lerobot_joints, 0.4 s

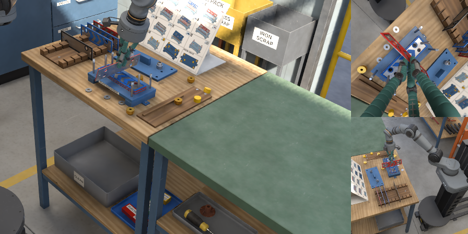R joints 40 6 51 73 -11 82 -76, 495 -339 965, -1 31 -95, -1 95 31, 9. Torso joints 819. Base. Camera -554 -1477 1812, 64 52 -57, 68 -73 10
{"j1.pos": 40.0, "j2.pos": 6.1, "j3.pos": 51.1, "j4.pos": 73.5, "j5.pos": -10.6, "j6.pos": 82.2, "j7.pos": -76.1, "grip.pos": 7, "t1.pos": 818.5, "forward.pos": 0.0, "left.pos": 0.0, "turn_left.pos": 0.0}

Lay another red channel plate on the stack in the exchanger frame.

{"j1.pos": 39.8, "j2.pos": 6.3, "j3.pos": 51.6, "j4.pos": 74.2, "j5.pos": -10.0, "j6.pos": 80.7, "j7.pos": -75.9, "grip.pos": 23, "t1.pos": 818.6, "forward.pos": 0.0, "left.pos": 0.0, "turn_left.pos": 0.0}
